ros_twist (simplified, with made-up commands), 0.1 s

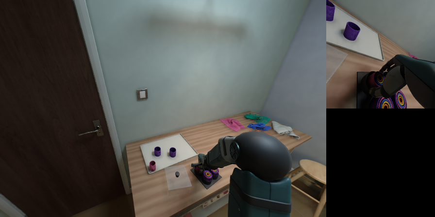R 535 -54 841, 2 -1 -100, 99 -14 2, 34, tips 15 13 124, 15 81 126, 6 44 70. Base. Camera 32 177 1530, 90 4 -44, 4 -100 0

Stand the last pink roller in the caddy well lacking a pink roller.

twist: {linear: {x: 0.000, y: 0.010, z: 0.110}, angular: {x: 0.00, y: 0.00, z: 0.00}}
gripper: {position: 0.035}
thumb: {thumb_x: 0.000, thumb_y: 0.000, thumb_z: 0.000}
index: {index_x: 0.000, index_y: 0.000, index_z: 0.000}
middle: {middle_x: 0.000, middle_y: -0.009, middle_z: 0.014}
cmd_vel: {linear: {x: 0.000, y: 0.000}, angular: {z: 0.00}}
